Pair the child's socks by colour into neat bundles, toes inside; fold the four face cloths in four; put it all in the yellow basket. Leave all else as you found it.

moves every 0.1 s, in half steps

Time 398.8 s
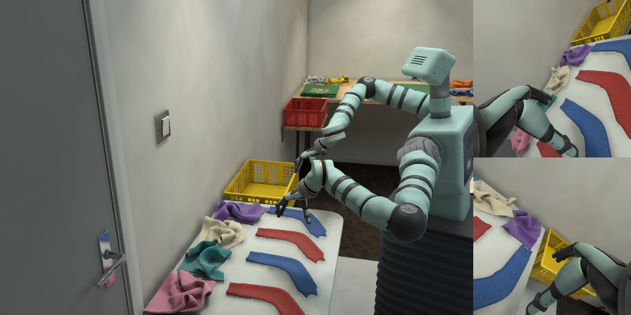C521 R564680658500600500418500557081t513490603i518589604m503590605e629605697 L540677565500600499582500443081t513510603i518411604m503411605e599642490

R502496500 L502496500
B500503501
R504498502 B501511505
L502498498 B502521511
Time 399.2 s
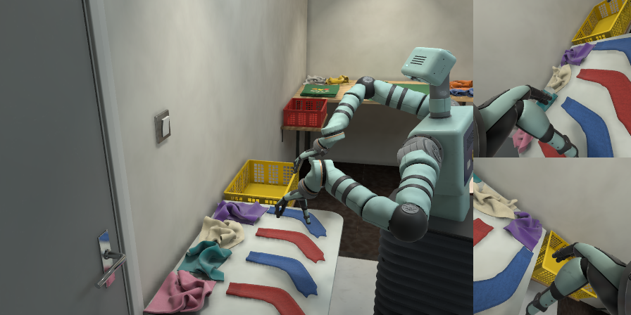C521 R563680656500600500417500556081t513490603i518589604m503590605e627605695 L539677562500600499583500444081t513510603i518411604m503411605e599642488

B502531516
R495498490 B502541520
B503549524
B503555527
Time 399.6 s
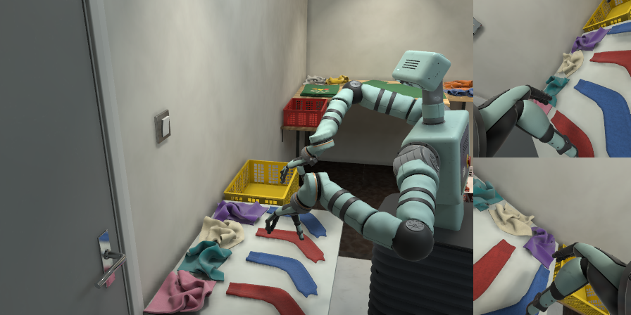C521 R547680632500600500414500550081t513490603i518589604m503590605e611605678 L529677537500600499586500449081t513510603i518411604m503411605e595643470

B503560529
B503563531
B503565532
B503565532
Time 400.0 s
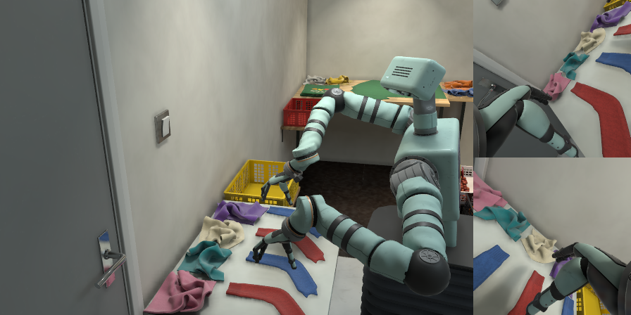C521 R527680596500600500409500542081t513490603i518589604m503590605e587605649 L519678500500600499591500458081t513510603i518411604m503411605e592643440

B503563531
B503559529
B503553526
B503546523
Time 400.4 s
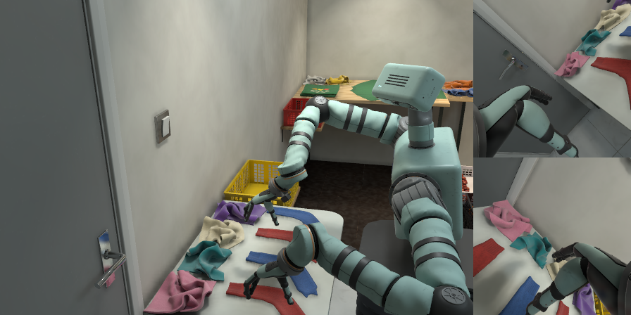C521 R513680563500600500406500534081t513490603i518589604m503590605e567605620 L513678466500600499594500466081t513510603i518411604m503411605e590642412

B502538519
B502528514
B501518509
hold
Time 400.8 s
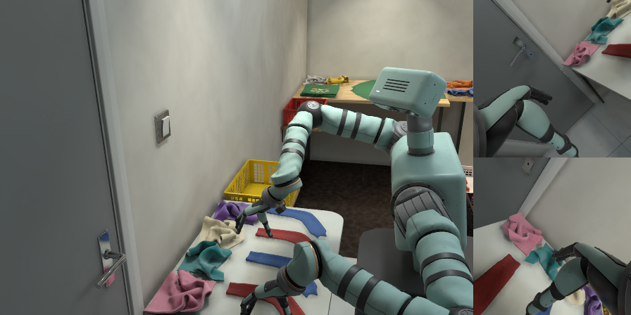C521 R508680548500600500405500530081t513490603i518589604m503590605e559605605 L512678451500600499595500469081t513510603i518411604m503411605e591642398

hold
hold
hold
hold
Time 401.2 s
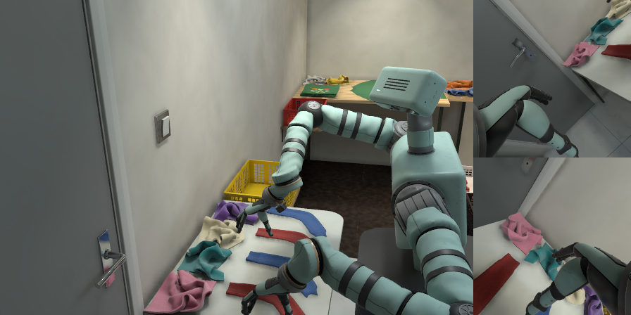C521 R508680549500600500405500530081t513490603i518589604m503590605e558605605 L512677453500600499595500469081t513510603i518411604m503411605e591642398

hold
hold
hold
hold
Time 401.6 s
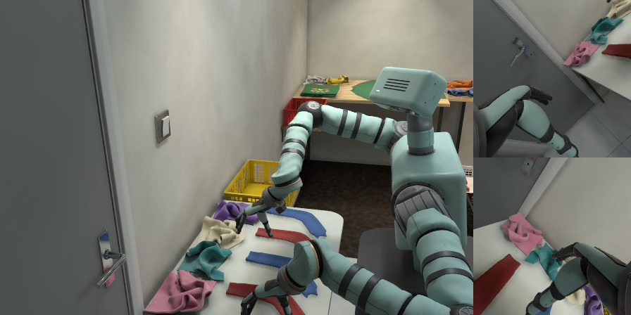C521 R508680549500600500405500530081t513490603i518589604m503590605e558605604 L512677452500600499595500469081t513510603i518411604m503411605e591642398

hold
hold
Re502476480
Re510444459 Le498500500
